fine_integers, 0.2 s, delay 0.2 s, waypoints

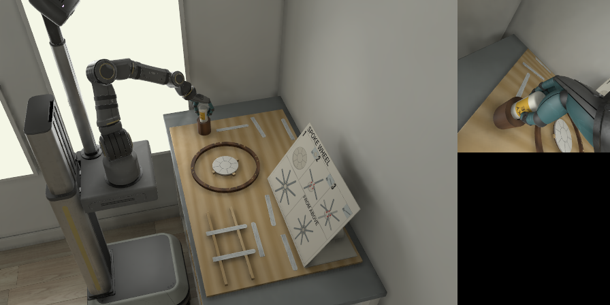R 426 234 116, 0 0 -100, 98 -18 0, 28, tips 13 18 104, 18 59 105, 3 59 105. Base. Camera 199 -1287 1330, 16 71 -69, 97 -23 -2
42649,23388,11614,24090,20122,7,2827,1269,1817,10429,1814,5938,10517,344,5870,10491,0,0,0

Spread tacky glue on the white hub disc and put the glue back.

42682,23405,15012,24012,20233,13,1459,1377,2701,10329,1776,5274,10376,350,5666,10447,27,4,10
